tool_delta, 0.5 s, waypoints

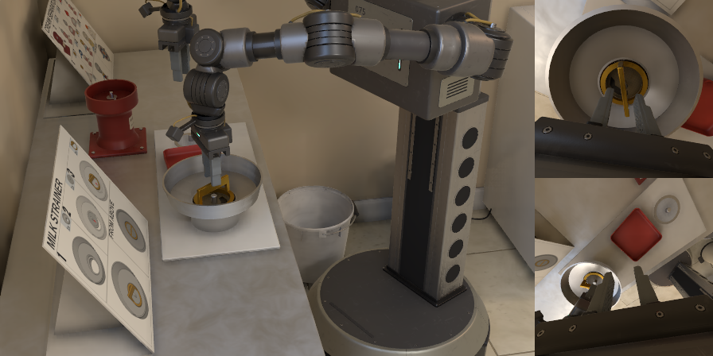R -210 721 1627, 0 100 0, 31 0 95, 32. L -140 886 1448, 0 100 0, -41 0 91, 32. Base. Camera 1006, -1 53 85, 100 2 0

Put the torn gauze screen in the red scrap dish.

R500500500 L500501497500499621500 B500500500
